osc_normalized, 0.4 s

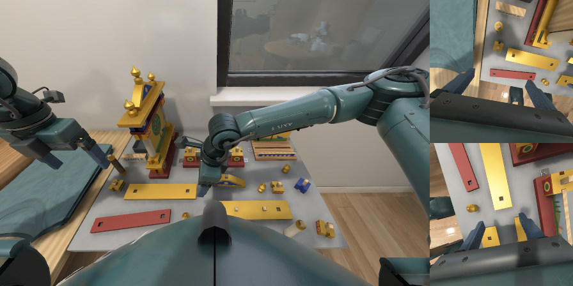R 335 40 95, 0 29 -96, 100 1 1, 74. L 319 329 206, 0 0 -100, 0 -100 0, 110. Base. Head 0 46. Camera 110 0 491, 70 0 -72, 0 -100 0

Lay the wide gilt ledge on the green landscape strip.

[-0.018, 0.452, -0.021, -0.325, -0.004, -0.002, -0.35, 0.000, 0.000, 0.000, 0.000, 0.000, 0.000, -1.00, 0.000, 0.000, 0.000, 0.000, 0.000]
